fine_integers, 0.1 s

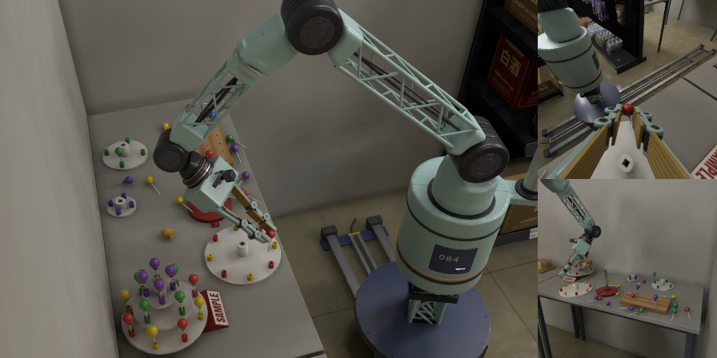R 268 -557 137, 8 69 -72, 94 -28 -17, 23. Base. Camera 1372 -430 1397, -72 -7 -69, -11 99 0
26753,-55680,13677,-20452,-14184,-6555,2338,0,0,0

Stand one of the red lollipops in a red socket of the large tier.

27662,-55154,11919,-20085,-13836,-7156,0,6,-4,-2
